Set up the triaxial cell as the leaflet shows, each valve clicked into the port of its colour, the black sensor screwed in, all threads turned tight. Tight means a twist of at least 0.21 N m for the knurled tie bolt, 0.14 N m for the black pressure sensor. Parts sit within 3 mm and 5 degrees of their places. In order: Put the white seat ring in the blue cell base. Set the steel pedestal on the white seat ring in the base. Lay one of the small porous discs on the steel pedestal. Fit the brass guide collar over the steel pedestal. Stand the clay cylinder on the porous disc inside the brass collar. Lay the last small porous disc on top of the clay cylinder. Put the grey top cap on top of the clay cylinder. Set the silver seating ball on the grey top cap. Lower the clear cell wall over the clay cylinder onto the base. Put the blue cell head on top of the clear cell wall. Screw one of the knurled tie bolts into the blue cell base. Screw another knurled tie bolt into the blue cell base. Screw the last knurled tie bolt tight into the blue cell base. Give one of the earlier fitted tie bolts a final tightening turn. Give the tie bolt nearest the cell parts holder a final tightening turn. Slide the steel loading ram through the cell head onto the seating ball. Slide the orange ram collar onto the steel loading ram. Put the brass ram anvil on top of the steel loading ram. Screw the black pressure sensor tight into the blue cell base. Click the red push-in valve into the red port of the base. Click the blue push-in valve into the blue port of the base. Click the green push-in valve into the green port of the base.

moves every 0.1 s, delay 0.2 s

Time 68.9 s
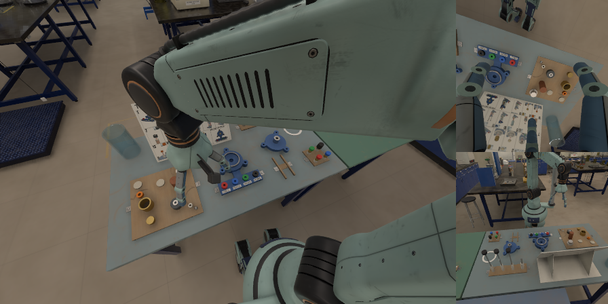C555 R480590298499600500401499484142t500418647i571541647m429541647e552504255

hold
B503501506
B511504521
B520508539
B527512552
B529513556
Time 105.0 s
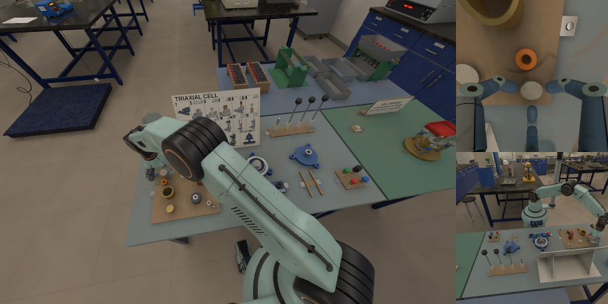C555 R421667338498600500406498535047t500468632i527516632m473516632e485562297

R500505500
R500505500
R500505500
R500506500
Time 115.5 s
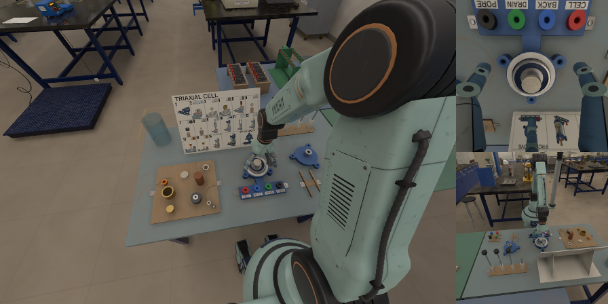C555 R536649346499600501406499535142t500418647i571541647m429541647e545518293

R478483493500501500500t500512500
R465486488500503500500t500509499i491495499m509495499
R456491485500504500500t500505500i491495500m509495500
R453496485500503500500t500504500i490495500m510494500
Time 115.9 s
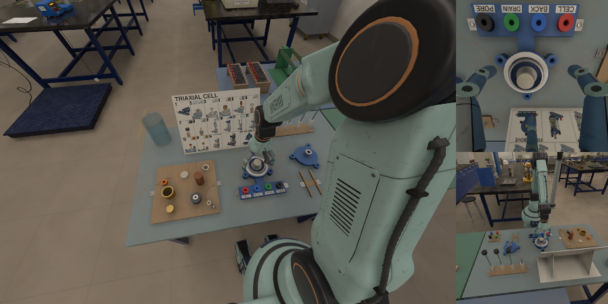C555 R528644344499600501407499536124t500431647i561535647m439535647e542515287

R451498485500503500500t500505500i490495500m510494500
R451499484499504501500t500506500i491495500m510494500
R452500484499504501500t500508500i490494500m510494500
R452501484500503501500t500508500i490494500m510494500
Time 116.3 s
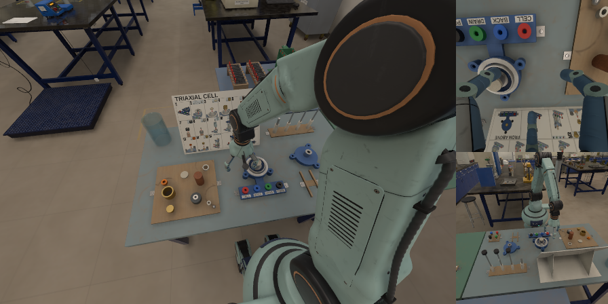C555 R508642337500600501409499541101t500438647i549529647m451528647e535515284

R451501484500503501500t500509500i490494500m509495500
R452500484500504501500t500508500i496497500m504498500
R452500484500504500500t500508500i496498500m504498500
R452500484499503500500t500503500i498499500m501499500
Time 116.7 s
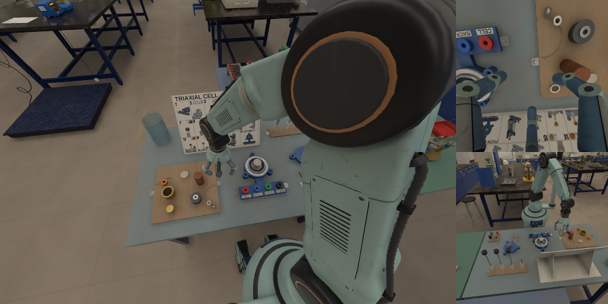C555 R486642330499600501411499546077t500448647i538522647m462522647e526518284

R451501484499503501500t500503500i493496499m507496499
R452501485500503501500t500505500i499499500m501499500
R452500484500503501500
R451501484500504501500t500501500i501501500m499501500
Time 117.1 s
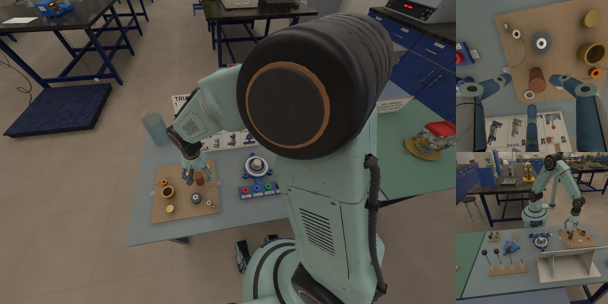C555 R465642323500600500414500551066t500454647i533519647m466519646e516522283

R452505485500504501500t500503500i501501500m499501500
R453510485500503501500
R460520487500503501500t500502500
R470527490
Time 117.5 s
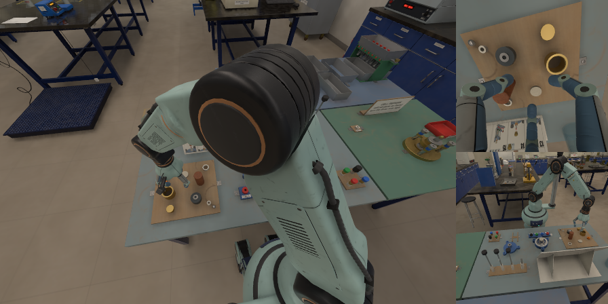C555 R444643316499600500417499556065t500458647i534520647m465520647e503529283

R483526494
R493519498
R499510500
R500503500500501500500
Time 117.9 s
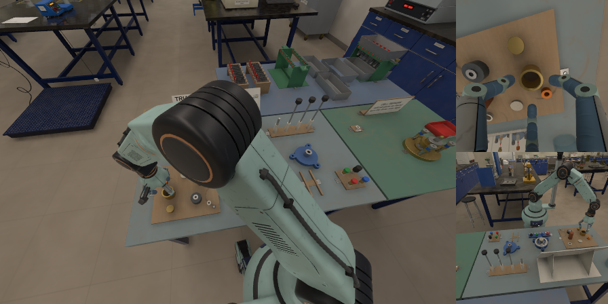C555 R433654312499600500418499557065t500459647i535520647m465520647e495537284

hold
hold
R503506499
R505512499
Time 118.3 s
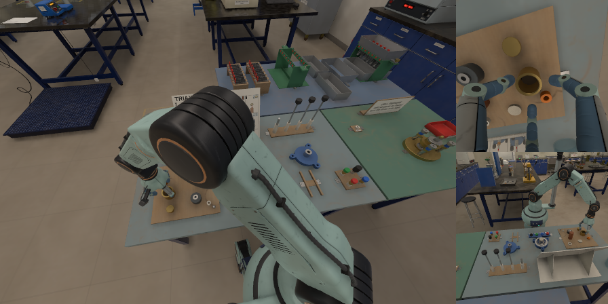C555 R432655312499600500419499558065t500459647i535520647m465520647e494537284

R504514499499500501500
R502512499
R501508500
hold
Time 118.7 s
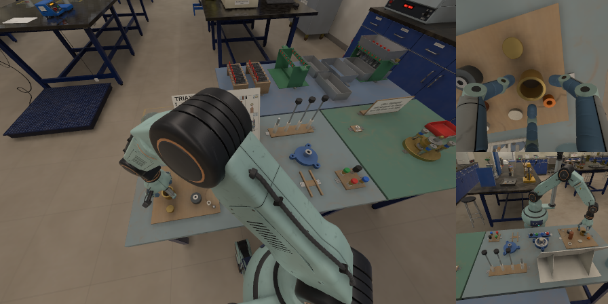C555 R434660311498600500419499558065t500459647i535520647m465520647e493539285

hold
hold
Rt500505500i495497500m504497500
hold
Rt500506500m504497500
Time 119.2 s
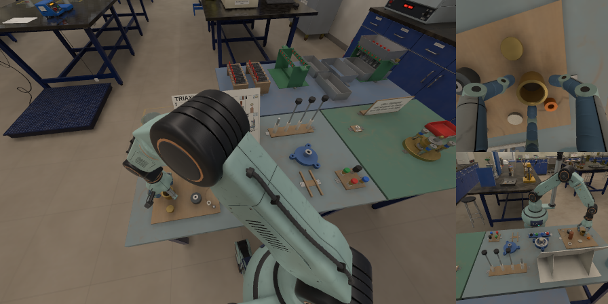C555 R434661311498600499419499558063t500460647i534520647m466520647e493539285

Rt500506500i495497500m504498500
Rt500506500m504498500
Rt500506500i495497500m504498500
Rt500501500i498499500m504498500
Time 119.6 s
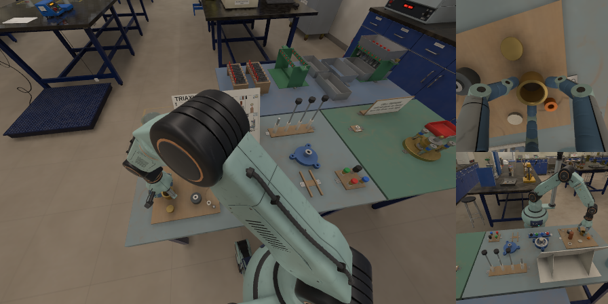C555 R434661311498600499419499558049t500468647i528516647m471517647e493539285

Ri500500499m504498500
Rt500505498i495497498m504498499
Rt500511497i488493496m509495497
Rt500516494i482490493m515491493
Ri482489493m516490493
hold
Rt500514495
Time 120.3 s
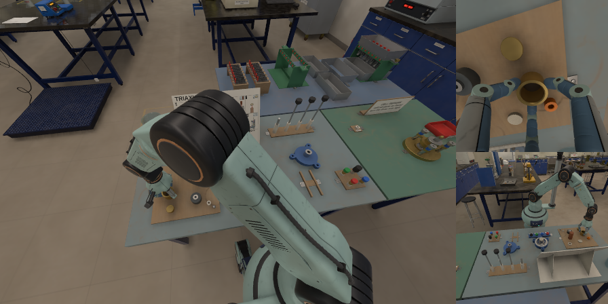C555 R434661311498600499419499558044t500471646i526516646m474515646e493539285

Rm516491493
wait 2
R500490500
R501479500
R505464501
R511454503500499500500
R522454508500498500500
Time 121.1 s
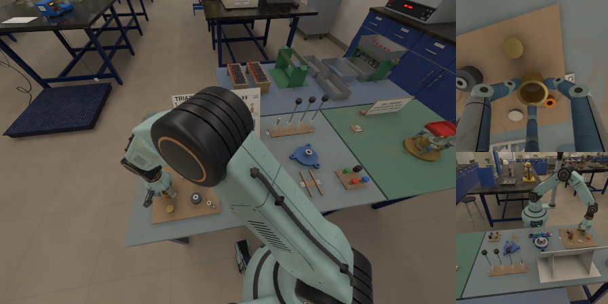C555 R434655311498600499419499558044t500471646i526516646m474515646e497534283

R534462512500497499500
R543474515500497499500
R548485516500497500500
R552493517500496500500i484488493
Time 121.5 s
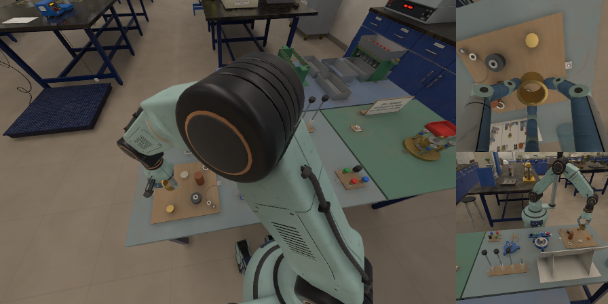C555 R446637315498600500417499555044t500471646i526516646m474515646e510523281

R553497517500496499500
R552498518501496499500
R553498518501496499500
R552498517500496499500
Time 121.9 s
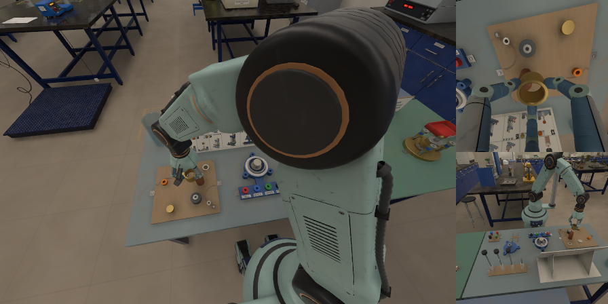C555 R468635323498600500414498550044t500471646i526515646m474515646e524517280

R552499517500496499500
R552499518500497499500
R552498518500497499500
R553498518501496499500
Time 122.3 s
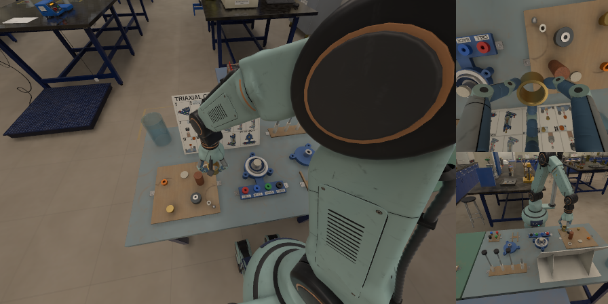C555 R491634331498600500411498545044t500471646i526515646m474515646e534513280

R552498518501496499500
R552499518500496499500
R552499518500496499500
R547500516500497499500
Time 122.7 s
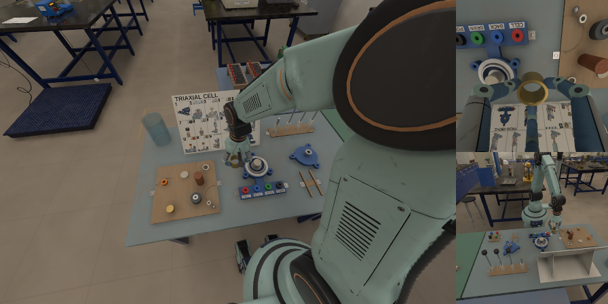C555 R515634339499600501408498540044t500471646i526515646m474515646e542512280

R540502514501497499500
R527506510
R514508505
R505509502
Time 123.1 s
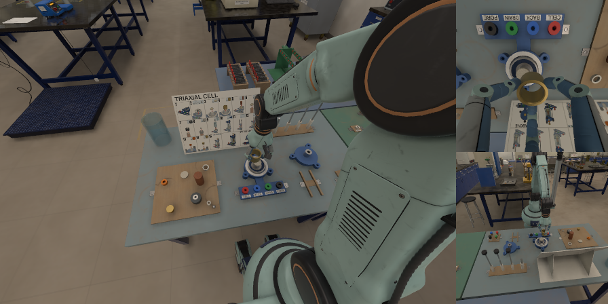C555 R534635345499600501406498535044t500471646i526515646m474515646e546513282

R501507501m515489493
R500503500
hold
R499500500
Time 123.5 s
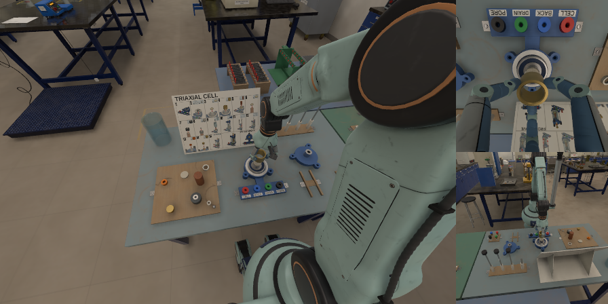C555 R536638346499600502406499535044t500471646i526515646m474515646e546514285

hold
hold
R500501500
R500503499
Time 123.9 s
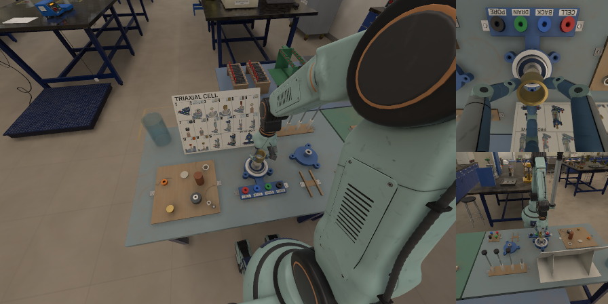C555 R536638346500600502406499535044t500471646i526515646m474515646e546514285

R500504499
R500504499
R499503500
R499503500
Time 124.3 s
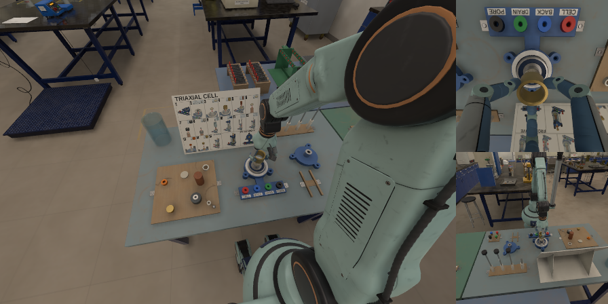C555 R536640346500600502406499535044t500471646i526515646m474515646e546515286

R500504500
R500505500
R500505500
R500504499
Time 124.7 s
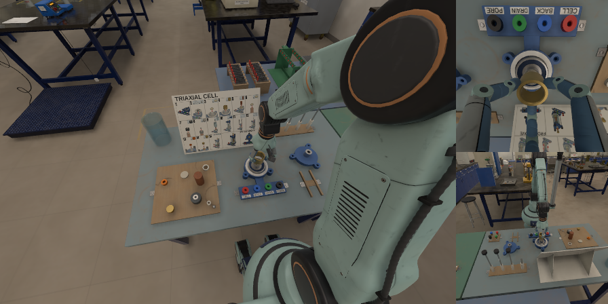C555 R536642346500600502406499535044t500471646i526515646m474515646e546515287

R500504500
R500504500
R500504500
R500504500
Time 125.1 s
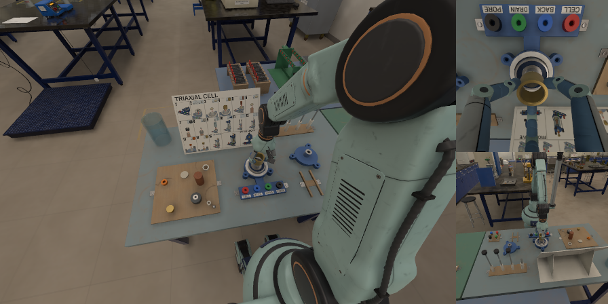C555 R536644346500600502406499535044t500471646i526515646m474515646e545516289

R500505500
R500505500
R500504500
R500504500
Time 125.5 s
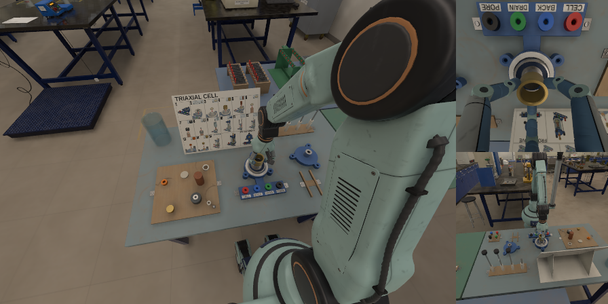C555 R536647346500600502406499535044t500471646i526515646m474515646e545517290

R500505500
R500505500
R500504500
R500504500
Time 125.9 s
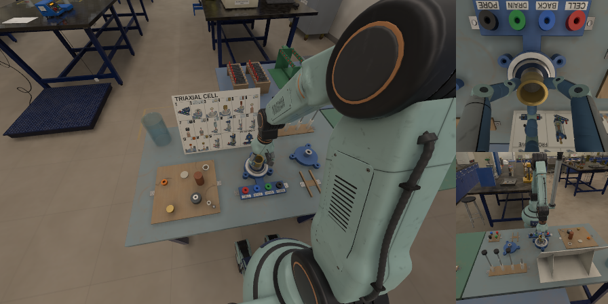C555 R536649346500600502406499535044t500471646i526515646m474515646e545518292

R500504500
R500505499
R500504499
R500504500
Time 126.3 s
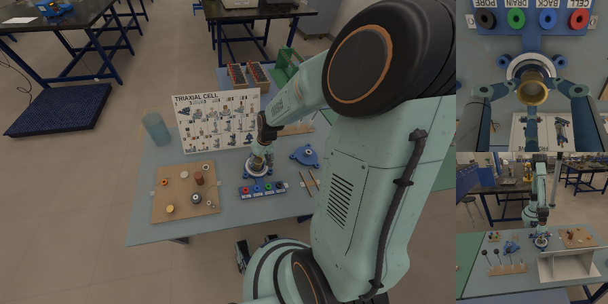C555 R536651346500600502406499535044t500471646i526515646m474515646e545519294

R500504500
R500505500
R500505500
R500504500
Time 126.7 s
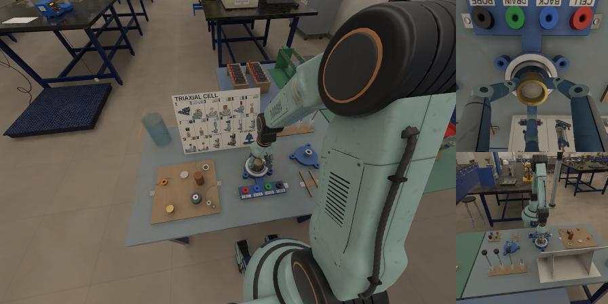C555 R536653346500600502406499535044t500471646i526515646m474515646e544520295

hold
R500499500
hold
hold
